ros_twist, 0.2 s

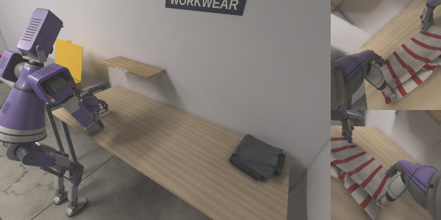R 395 -77 836, 2 0 -100, 100 9 2, 85, tips 15 -3 125, 21 97 126, 4 98 125, -12 94 122. L 411 138 835, 1 0 -100, -98 19 -1, 91, tips 15 6 125, 21 -100 126, 4 -100 125, -13 -99 122. Base. Camera -371 -1121 1639, 74 42 -53, 53 -85 7

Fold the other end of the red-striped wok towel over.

right_twist: {linear: {x: 0.000, y: 0.000, z: 0.000}, angular: {x: 0.00, y: 0.00, z: 0.00}}
right_gripper: {position: 0.092}
right_thumb: {thumb_x: 0.000, thumb_y: 0.000, thumb_z: 0.000}
right_index: {index_x: 0.000, index_y: 0.000, index_z: 0.000}
right_middle: {middle_x: 0.000, middle_y: 0.000, middle_z: 0.000}
right_ring: {ring_x: 0.000, ring_y: 0.000, ring_z: 0.000}
left_twist: {linear: {x: 0.000, y: 0.000, z: 0.000}, angular: {x: 0.00, y: 0.00, z: 0.00}}
left_gripper: {position: 0.092}
left_thumb: {thumb_x: 0.000, thumb_y: 0.000, thumb_z: 0.000}
left_index: {index_x: 0.000, index_y: 0.000, index_z: 0.000}
left_middle: {middle_x: 0.000, middle_y: 0.000, middle_z: 0.000}
left_ring: {ring_x: 0.000, ring_y: 0.000, ring_z: 0.000}
cmd_vel: {linear: {x: 0.000, y: 0.000}, angular: {z: 0.00}}
